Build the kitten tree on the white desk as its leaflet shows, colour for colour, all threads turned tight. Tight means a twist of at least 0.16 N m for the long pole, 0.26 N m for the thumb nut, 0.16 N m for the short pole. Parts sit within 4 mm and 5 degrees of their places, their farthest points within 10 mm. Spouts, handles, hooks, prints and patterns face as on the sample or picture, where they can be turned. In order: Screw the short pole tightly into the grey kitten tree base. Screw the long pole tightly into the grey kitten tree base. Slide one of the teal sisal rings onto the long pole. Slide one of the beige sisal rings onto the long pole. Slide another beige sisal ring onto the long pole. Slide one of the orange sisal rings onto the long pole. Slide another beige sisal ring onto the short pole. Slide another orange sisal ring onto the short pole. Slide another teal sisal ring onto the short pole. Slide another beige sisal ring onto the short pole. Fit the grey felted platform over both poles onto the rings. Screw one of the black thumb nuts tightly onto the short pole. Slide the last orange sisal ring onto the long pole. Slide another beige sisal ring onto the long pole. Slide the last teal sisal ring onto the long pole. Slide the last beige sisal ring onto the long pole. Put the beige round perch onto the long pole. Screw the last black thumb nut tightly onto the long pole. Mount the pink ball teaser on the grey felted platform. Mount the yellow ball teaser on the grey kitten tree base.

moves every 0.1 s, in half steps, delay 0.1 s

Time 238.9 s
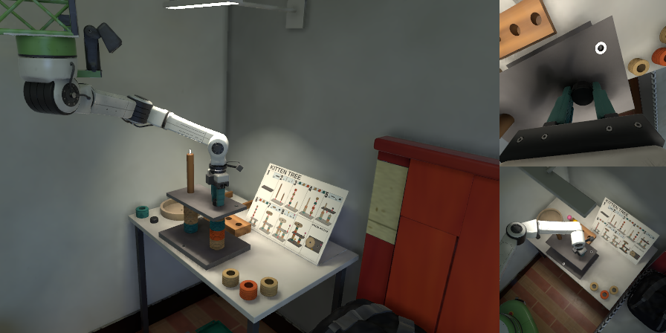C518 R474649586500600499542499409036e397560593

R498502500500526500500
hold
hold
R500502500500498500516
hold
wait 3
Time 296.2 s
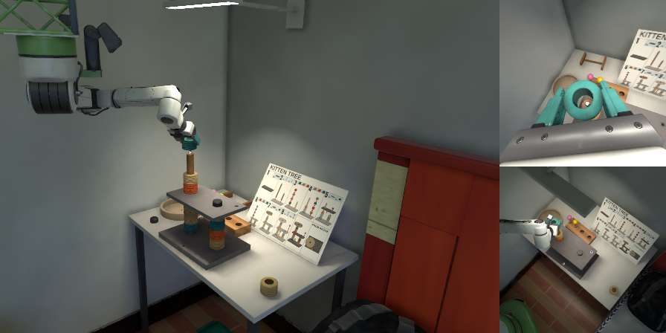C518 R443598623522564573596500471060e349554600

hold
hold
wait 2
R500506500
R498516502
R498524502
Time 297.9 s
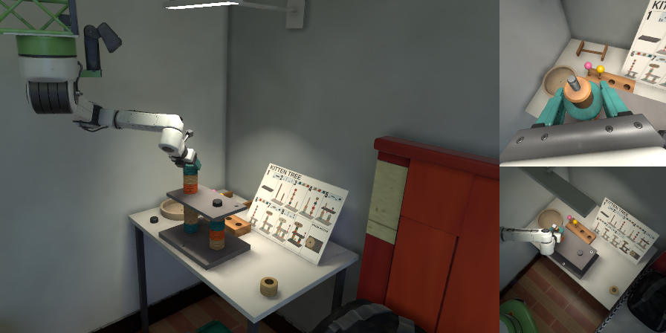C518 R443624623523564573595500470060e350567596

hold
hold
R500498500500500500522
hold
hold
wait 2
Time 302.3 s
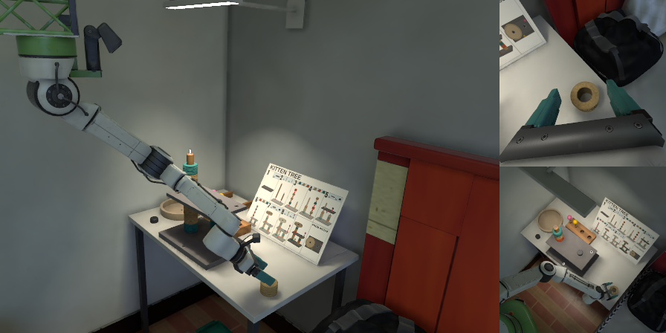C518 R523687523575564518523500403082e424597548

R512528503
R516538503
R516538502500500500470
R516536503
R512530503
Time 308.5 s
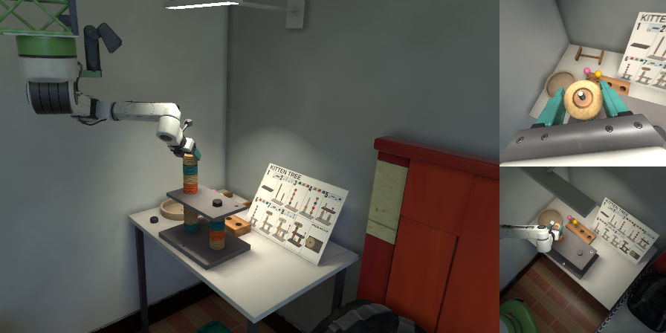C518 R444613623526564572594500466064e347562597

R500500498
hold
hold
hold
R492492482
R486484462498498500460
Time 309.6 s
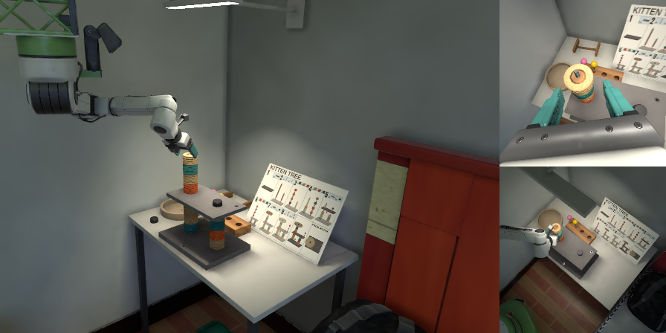C518 R441606609525571566594500465065e348559598

R526468493466508513500
R526468495468508513500
R523468497470506514500
R517474498475504511500
R511484496484504507500
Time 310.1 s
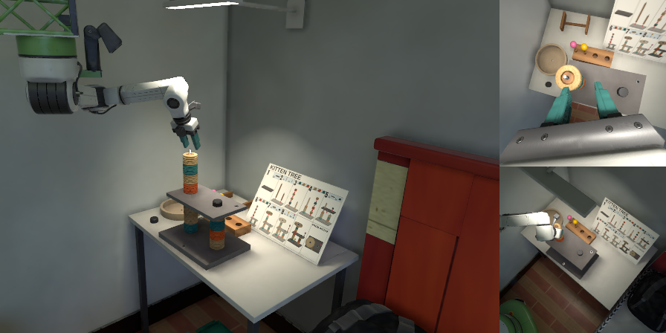C518 R447597607518590541591500459042e356552601

R506492499491502502500
hold
R500498500500500500500
hold
hold
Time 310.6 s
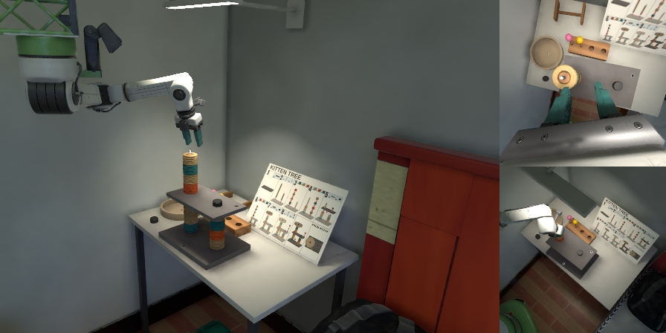C518 R449595607516593533591500458042e358550601

B502501500
B507505500
B514511500
B521516500
B527520500
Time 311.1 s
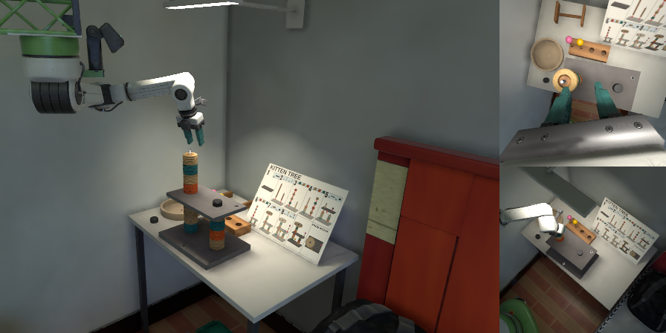C518 R451595610516593533591500457042e360550605

B531523499
B534525499
B534525500
R500500500 B533524500
B529521500
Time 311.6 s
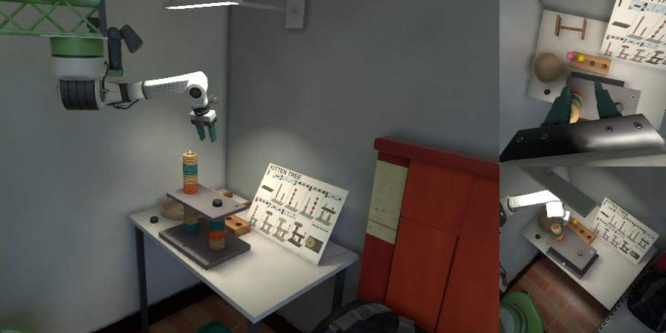C518 R462595628516593533590500457042e371550622

B524518500
B519514500
B512508500
hold
hold
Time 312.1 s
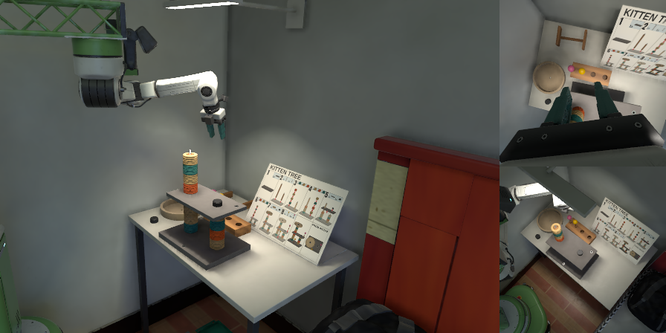C518 R470595641516593533590500457042e379550635

hold
hold
R500500500493464486500
R498500500488426473500
R498502498485410468500
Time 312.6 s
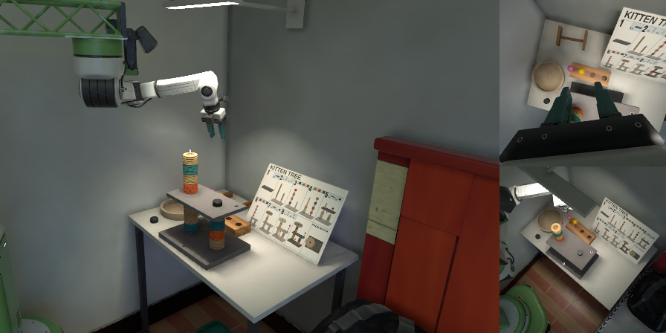C518 R469595641516593533596492474042e379554634

R500500498485408468500
R500498500485408468500e505522495
R500498500485408468500e507508497
R500498500485408468500e500502500
R500502498485408468500e502506498
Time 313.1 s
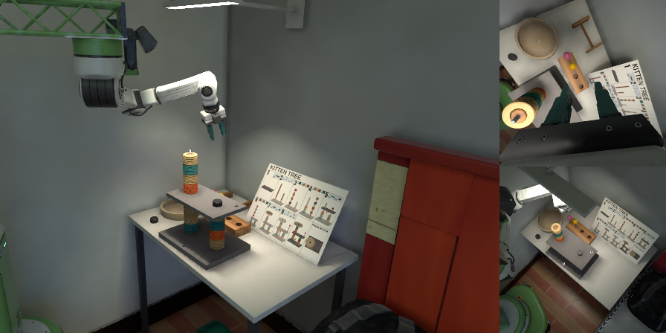C518 R469595641516593533583469547042e380560633

R500500500485410468500e498496502
R500500500485410468500e502506498
R500498500485408468500e502500500
R500500498483408467500e500502500
R500498500485408466500e498496502
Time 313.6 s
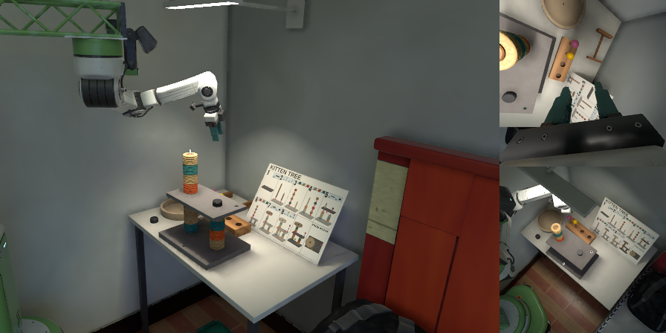C518 R469595641516593534510465593042e381561633

R498500500486414470500e500500500
R500498500490446481500
R500500500495480493500e500498500
R500500500500496498500
hold
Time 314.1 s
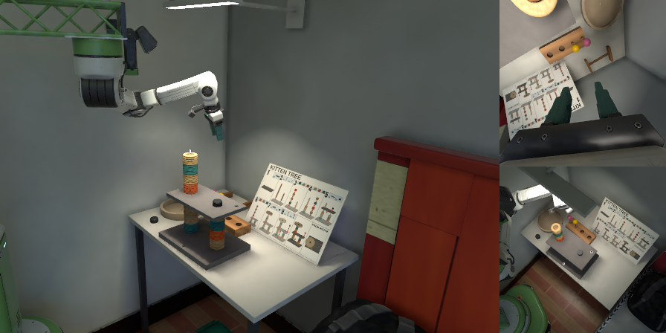C518 R469595641516593533451478584042e381561633

hold
R492516508495502495500
R484536517488504487500
R474560527480504481500
R468574534472506479500
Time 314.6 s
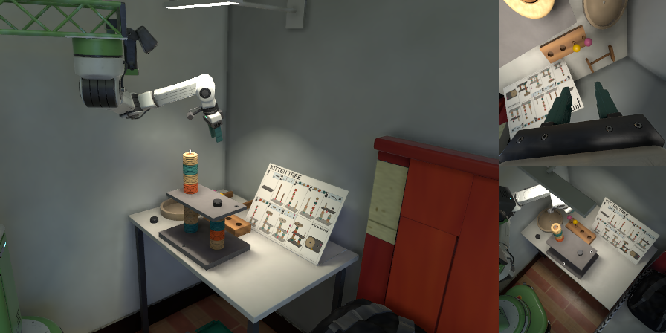C518 R468599643520593530451483585042e376565631

R463584539467506484500
R461588538465506490500e463554465
R458592534464506498500e483538476
R456592531464504504500
R455596529466504513500
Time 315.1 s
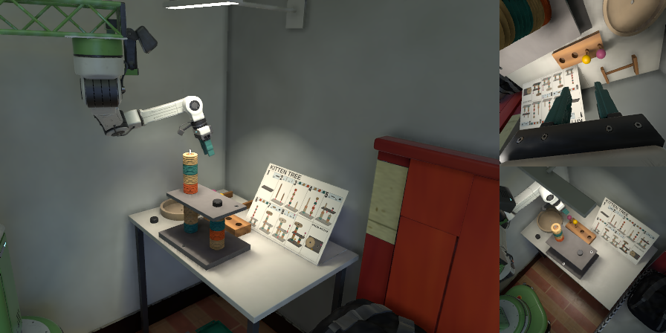C518 R458621652531595500455514588042e364581622

R456598525471504520500
R454600521478504526500
R455602517485504530500
R456604513491504531500e547498508
R457606509499504533500
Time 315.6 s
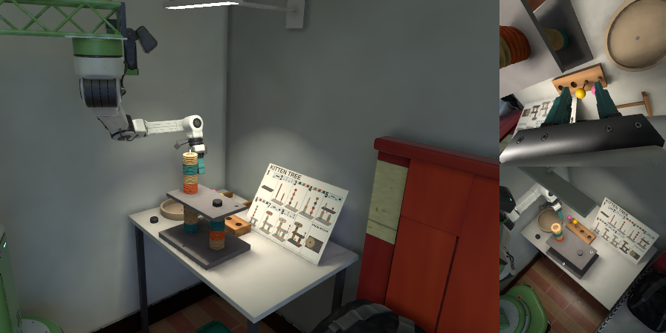C518 R446647658513596476454527584042e373584622

R459604507506502530500
R463606502512502527500
R466606498516502522500
R470600497518502518500
R476578497518502512500
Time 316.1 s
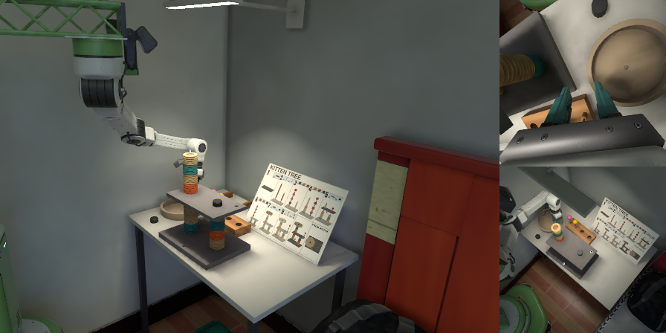C518 R436675659488597481450511586042e384588621

R486554497513502507500e509514488
R492526498e503504497
R498508500
hold
hold
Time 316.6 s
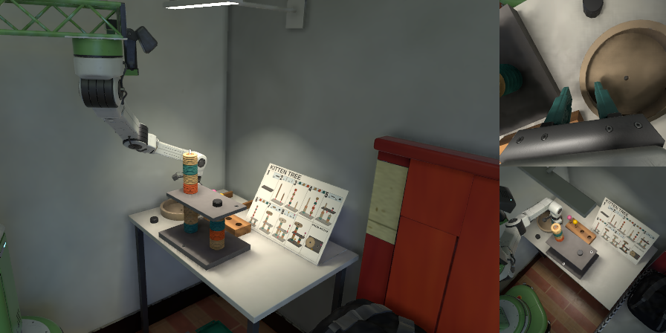C518 R432688659482598489451500587042e387592618

R500514500
R500530500
R500542498
R502542500502500500465
R500540498
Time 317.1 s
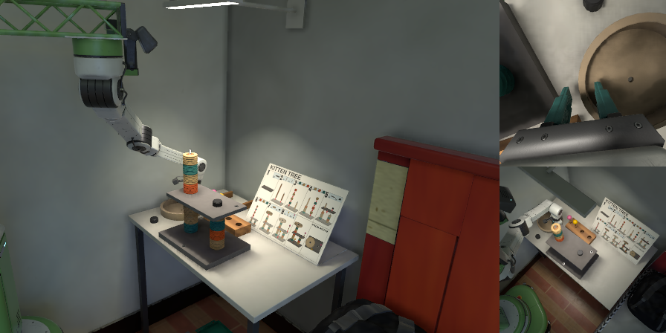C518 R432695659482598489451501587042e391593617

R500532500
R500520500
hold
hold
hold
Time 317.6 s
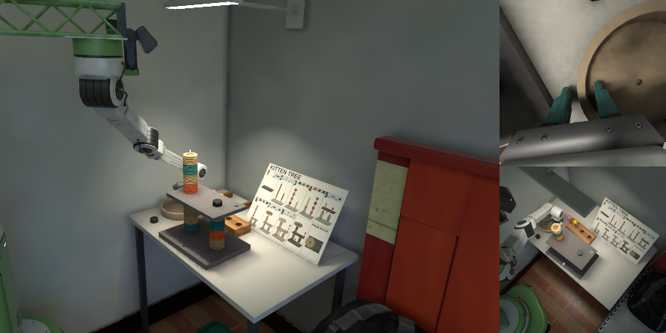C518 R433700659482598490451500587042e398595614

hold
hold
hold
hold
hold
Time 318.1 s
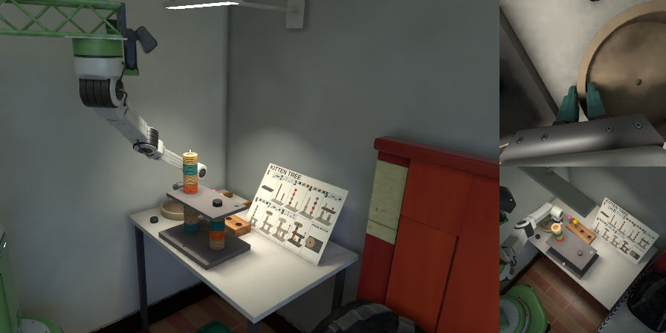C518 R433700659482598490451500587014e398595614

hold
hold
hold
R500476500
R502450500500498500500
R506420501502494500500
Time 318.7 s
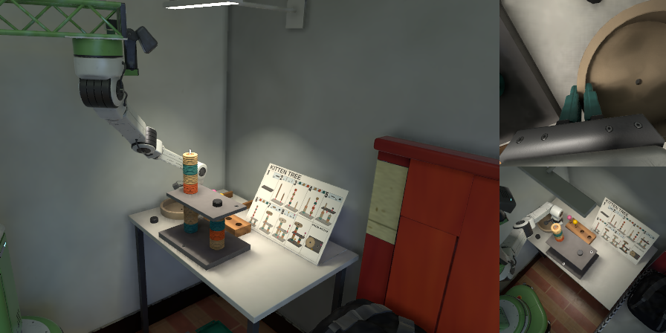C518 R433696659482598490450500587012e393594616

R515400497500488500500e441470524
R526390493500478500500e457464525
R535392491500472500500e476464525
R539394490500468500500
R539392492500468500500
